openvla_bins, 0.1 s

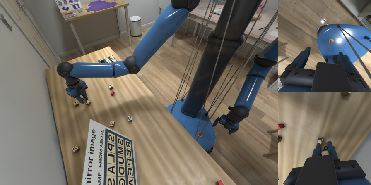R -334 42 756, 2 65 76, -51 66 -56, 25. L 579 250 881, 6 63 77, -84 -38 38, 94. Base. Camera 1448, -6 -63 -77

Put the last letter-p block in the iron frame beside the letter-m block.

130 111 142 127 131 133 40 128 128 128 128 128 128 255 128 128 128
